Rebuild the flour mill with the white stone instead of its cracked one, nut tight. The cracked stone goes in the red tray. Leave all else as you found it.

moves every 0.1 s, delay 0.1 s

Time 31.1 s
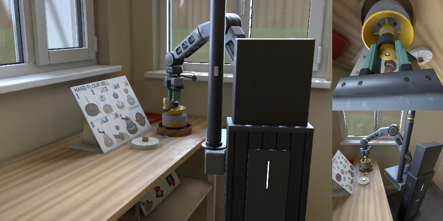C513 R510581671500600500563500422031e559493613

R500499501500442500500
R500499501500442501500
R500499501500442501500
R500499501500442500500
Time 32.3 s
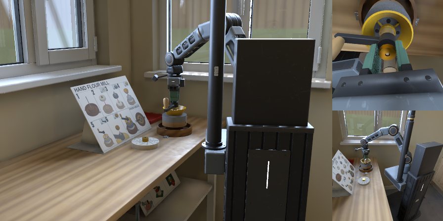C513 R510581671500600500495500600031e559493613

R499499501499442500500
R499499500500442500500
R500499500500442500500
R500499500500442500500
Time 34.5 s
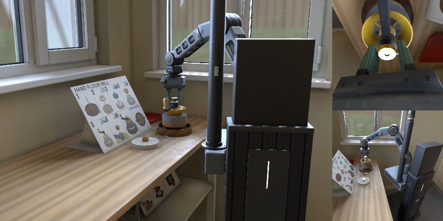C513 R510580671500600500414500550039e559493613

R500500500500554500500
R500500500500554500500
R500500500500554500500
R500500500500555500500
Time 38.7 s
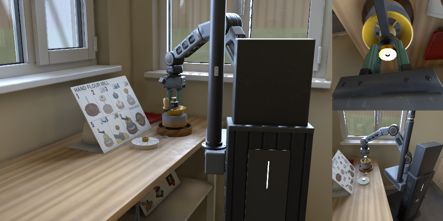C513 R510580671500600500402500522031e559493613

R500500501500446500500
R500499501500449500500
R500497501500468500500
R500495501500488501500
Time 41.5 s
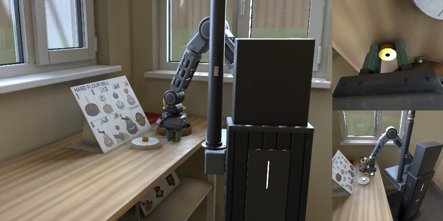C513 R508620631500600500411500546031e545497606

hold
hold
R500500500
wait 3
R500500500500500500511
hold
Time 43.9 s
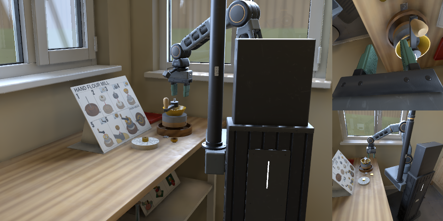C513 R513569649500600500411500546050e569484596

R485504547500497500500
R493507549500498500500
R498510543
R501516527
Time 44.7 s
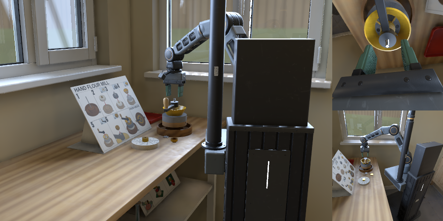C513 R510575671500600500410500543050e560492612

R500509499501499500500
R500518499500498500500
R500522499
R500520500
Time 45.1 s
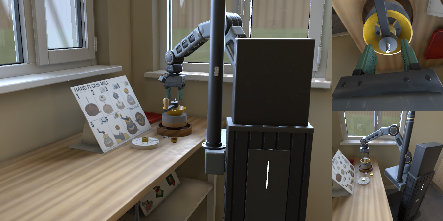C513 R510581671500600499409501542050e558493613

R500518500
R500516500
R500509500
hold
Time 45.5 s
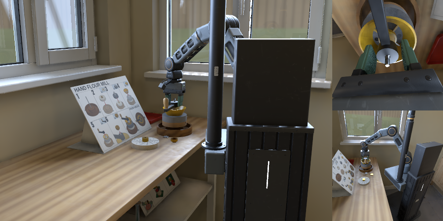C513 R510588671500600499409501542050e557495615

hold
R500500500501500500478
hold
hold
hold
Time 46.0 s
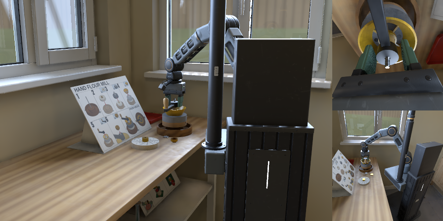C513 R510588671500600500409500542046e557495615

hold
hold
hold
hold
R500489500
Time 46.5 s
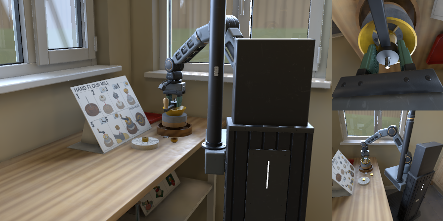C513 R510588671500600500409500542039e557495615

R500478500
R500469500
R500467499
R499469491
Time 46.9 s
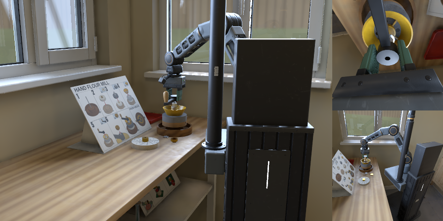C513 R510577670500600501409500542039e560492611

R497474481
R493485466
R490496454
R489505448499499500500
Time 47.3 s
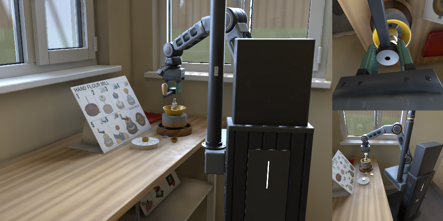C513 R507570657500600501409500542039e563487603

R490510448
R490517449499498501500
R490522450499497501500
R490525451499497500500
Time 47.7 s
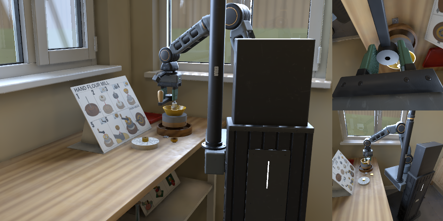C513 R502576636500600501408500539039e564485595

R490525452499497500500
R490526453500496500500
R490526452500495500500
R490526452499495500500
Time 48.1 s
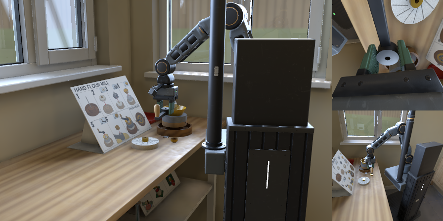C513 R498587616501600501406500534039e560485590

R491526452499495501500
R491526452499495501500
R490526453499495500500
R491530459499496500500
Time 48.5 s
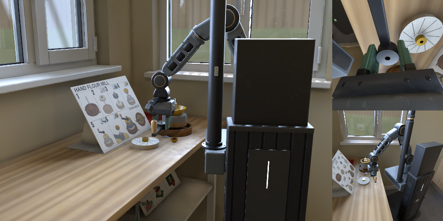C513 R494598596500600501404500527039e552488585

R492533466499497500500
R495535476500498500500
R497534486500498501500
R499529494
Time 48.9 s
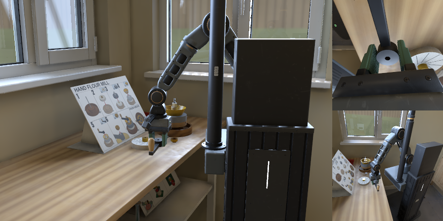C513 R491613585500600501403500524039e541494582

R500521499
R500514500
R500509500
R500504500
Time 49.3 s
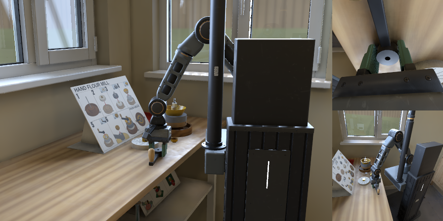C513 R491619585500600500403500523039e537498582

hold
R500501501
hold
R500501501501500499512
hold
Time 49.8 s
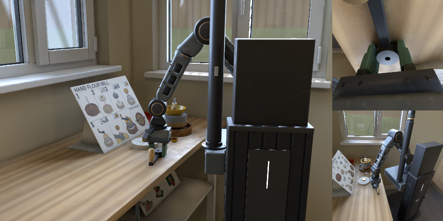C513 R491620585500600500403500523039e537498582

R500501500
hold
hold
hold
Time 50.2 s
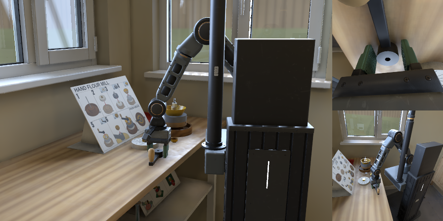C513 R491620585500600500403500523051e536498582

R500498500
R500488500
R500477501500501500486
R501465505500504501500
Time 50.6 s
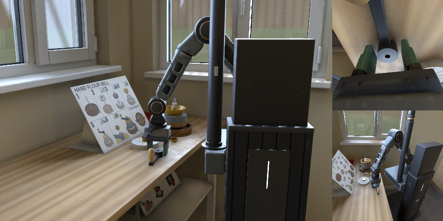C513 R491615585500600500403500524051e539496582

R503458512500509500500
R506460526500520500500
R508467538500530500500
R510473546500536500500
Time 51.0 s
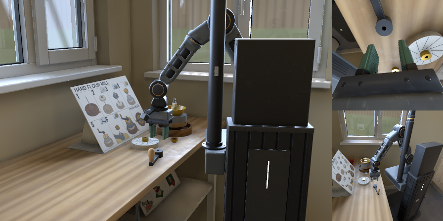C513 R493599595499600500412499548037e552488585

R510474548500538499500
R510475550500538499500
R510475550500538500500
R510475549500538500500
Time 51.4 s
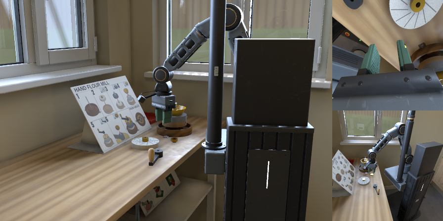C513 R498589615500600500450500587037e559486590

R510474549500538500500
R510475550500537499500
R510475550501537499500
R510476550501535499500
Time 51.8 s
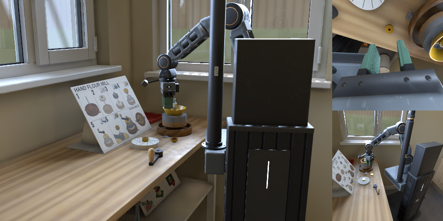C513 R502578635500600499502501600037e563485595

R510477550501533500500
R510482552500526500500
R510489552500517500500
R510497552500509500500
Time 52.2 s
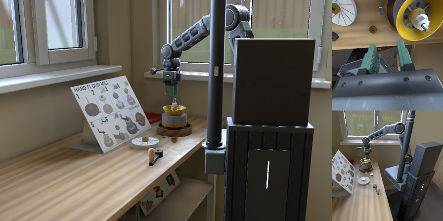C513 R507570657500600499539501592037e563487603

R510505547
R507513532
R503518515
R501513504
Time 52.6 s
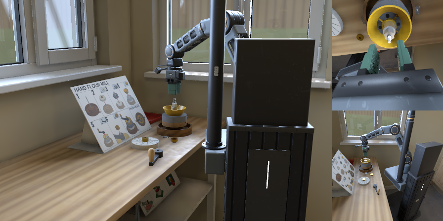C513 R510574671500600499542501591037e560491611

hold
hold
hold
R500509500
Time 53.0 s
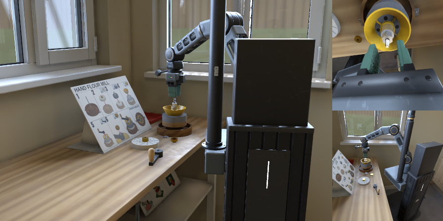C513 R510576671500600500541500591037e560492611

R500518499500499500500
R500522499
R500520500
R500518500
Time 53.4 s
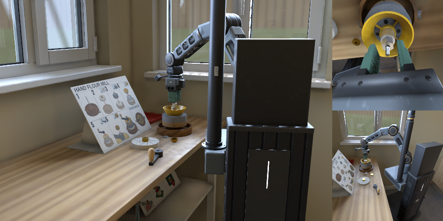C513 R510583671500600500541500591037e558494613

R500516500
R500509500
R500503500501500500500
hold
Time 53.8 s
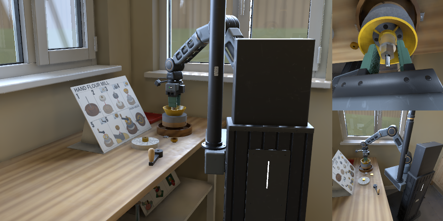C513 R510588671500600500541500591037e557495615

R500500500500500500472
hold
hold
hold
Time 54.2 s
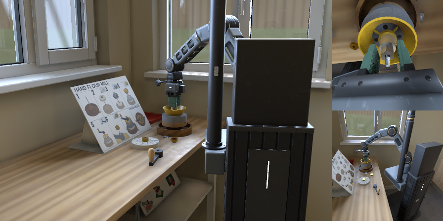C513 R510588671500600500541500591031e557495615

hold
hold
hold
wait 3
R500488500
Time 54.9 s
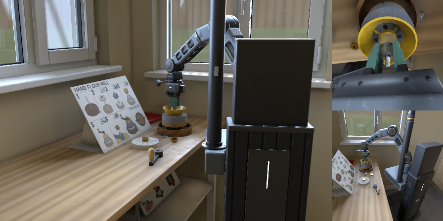C513 R510588671500600500541500591022e557495615

R500477500
R500465500
R500458500
R500458500
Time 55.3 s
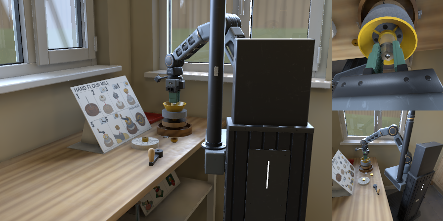C513 R510579671500600500541500591022e560492611

R500460500
R500462500
R501461501
R505464505
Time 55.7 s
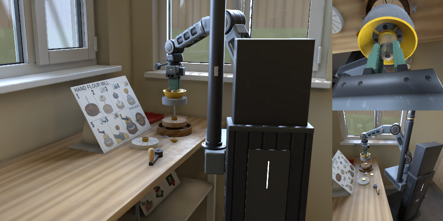C513 R510563671500600500541500591022e563489608

R511469513
R521480527
R529491538500501500500
R534501544500504500500
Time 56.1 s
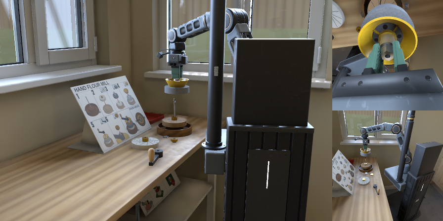C513 R516553678500600500541500591022e565490612

R534508543501507500500
R531516539501512500500
R525523532500517500500
R519527524500519500500
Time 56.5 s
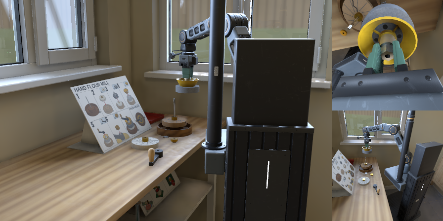C513 R530559696500600500553500585022e567495622

R514528518500520500500
R511528514500520500500
R510528513500520500500
R510527512500520500500
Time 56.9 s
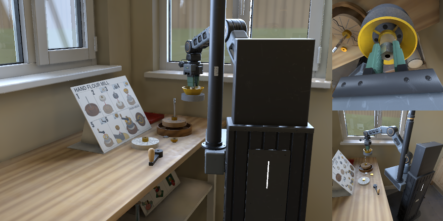C513 R536572703500600500575500567022e567500628

R511527512500520500500
R510531512500519500500
R509535510500517500500
R507537507500513500500
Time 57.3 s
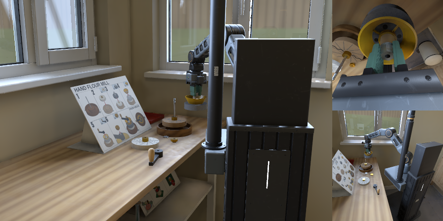C513 R540586709500600500590500543022e567506635

R505535505500508500500
R502528502500504500500
R501520500
R500512499
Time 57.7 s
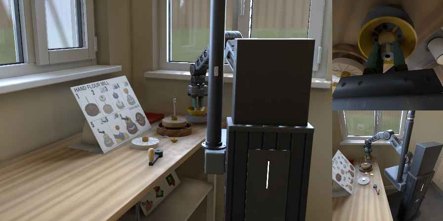C513 R541600711500600500595500533022e566512639

R500507499
hold
R500500499
hold
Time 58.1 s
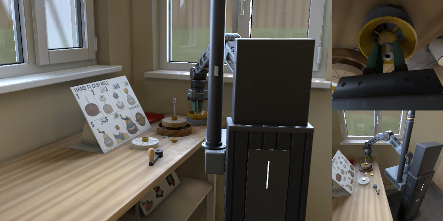C513 R541603711500600501594500533022e566513640

hold
R500497500
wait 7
R500500500500500500514
hold
hold
hold
hold
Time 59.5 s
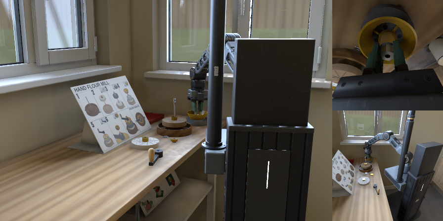C513 R541603711500600501594500533032e566513640

hold
R500498499
R500489499
R499478498500500500506
